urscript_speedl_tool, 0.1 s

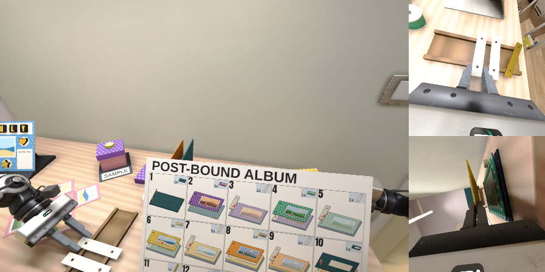R 395 419 403, -87 10 48, 10 99 -1, 4. L -322 458 252, 70 68 -19, -26 0 -97, 23. Base. Camera 1276, 0 49 87, 100 0 0

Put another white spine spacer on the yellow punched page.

speedl(in_tool([0.000, 0.000, 0.000, 0.00, 0.00, 0.00]), a=5) # right
rq_move(255) # right
speedl(in_tool([0.000, 0.000, 0.000, 0.00, 0.00, 0.00]), a=5) # left
rq_move(211) # left
set_base([0.000, 0.000, 0.00])
